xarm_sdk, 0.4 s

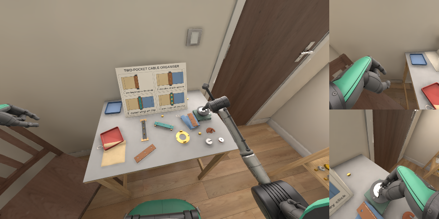R 598 -288 71, 42 26 -87, 49 -87 -2, 0, tips 14 35 125, 17 51 125, 6 43 69, -10 41 61, -21 40 55. L 438 486 200, 25 -37 -89, -86 -50 -3, 11, tips 15 -28 125, 15 -65 126, 7 -44 74, -10 -40 66, -21 -39 59. Base. Camera 136 -5 544, 70 -5 -71, -6 -100 1
right.set_servo_cartesian([597.7, -288.0, 71.5, -178.5, -29.5, 28.4])
right.set_gripper_position(0)
right.move_thumb(14.4, 34.8, 124.8)
right.move_index(16.7, 50.9, 125.4)
right.move_middle(6.4, 43.5, 68.6)
right.move_ring(-10.2, 40.8, 60.9)
right.move_little(-21.4, 40.1, 55.2)
left.set_servo_cartesian([437.9, 485.8, 200.2, -177.8, -26.8, -60.8])
left.set_gripper_position(99)
left.move_thumb(15.4, -28.1, 124.6)
left.move_index(15.4, -65.2, 126.0)
left.move_middle(6.5, -43.5, 74.3)
left.move_ring(-9.5, -40.0, 65.7)
left.move_little(-21.1, -39.0, 59.2)
base.move(0.0, 0.0, 0.0)

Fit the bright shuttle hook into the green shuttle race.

right.set_servo_cartesian([597.8, -288.1, 69.2, -178.4, -29.4, 28.4])
right.move_thumb(14.5, 35.3, 124.8)
right.move_middle(6.4, 43.5, 69.2)
right.move_ring(-10.4, 41.0, 60.9)
right.move_little(-20.9, 40.1, 54.9)
left.set_servo_cartesian([438.4, 485.8, 199.9, -177.8, -26.8, -60.8])
left.move_thumb(15.4, -28.2, 124.6)
left.move_index(15.4, -64.7, 126.0)
left.move_middle(6.5, -43.6, 73.7)
left.move_ring(-9.6, -39.9, 65.6)
left.move_little(-20.9, -39.0, 59.3)
base.move(0.0, 0.1, 0.0)
